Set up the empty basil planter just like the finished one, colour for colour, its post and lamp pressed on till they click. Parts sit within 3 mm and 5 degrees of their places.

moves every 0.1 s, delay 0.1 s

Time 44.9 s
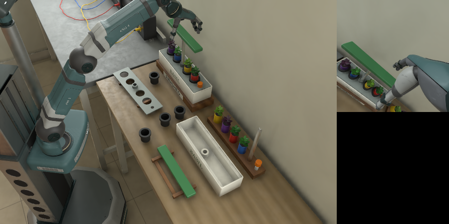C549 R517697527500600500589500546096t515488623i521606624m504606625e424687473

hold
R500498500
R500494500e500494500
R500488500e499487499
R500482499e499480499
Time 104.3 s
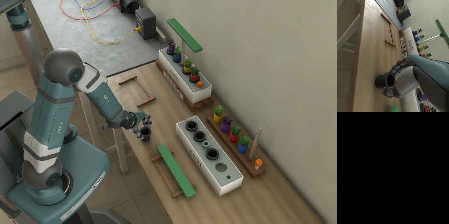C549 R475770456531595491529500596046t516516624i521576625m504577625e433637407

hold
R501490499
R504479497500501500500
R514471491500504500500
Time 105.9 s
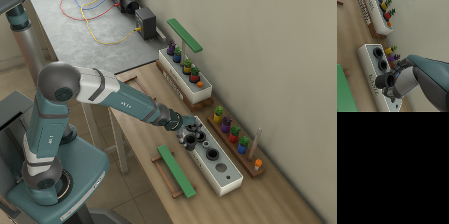C549 R529743424523595478571500571046t515516624i521576625m504577625e438633388

R549495470500509500500
R545503471500508500500
R539512475500506499500
R526517483500504499500
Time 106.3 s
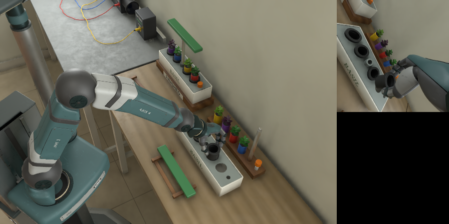C549 R547744413520595475579500562046t516516625i521576625m504576625e449639387

R512518491
R504513496
R500507499
hold
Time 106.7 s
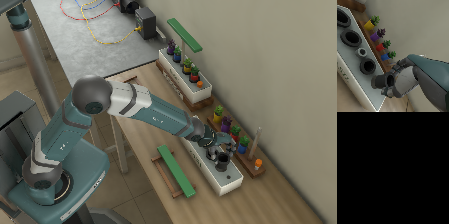C549 R550749411520595474580500560046t516515625i521576625m504576625e454642387

hold
R500500500
R500500500500500500500
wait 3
R500503500499499499500
R500507501498498499500
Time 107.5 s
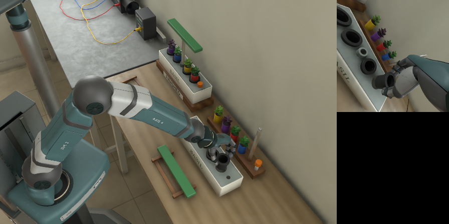C549 R550750411520594474579500561046t516515625i521576625m504576625e454642387

R500510501
R500512501499499500500
R500516500
R500519500
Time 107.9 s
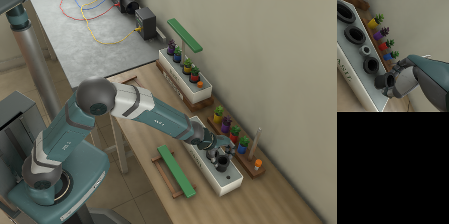C549 R550754411521594473578500563046t516515625i521576625m504576625e457644388

R500518500
R500514500
R500508500
hold
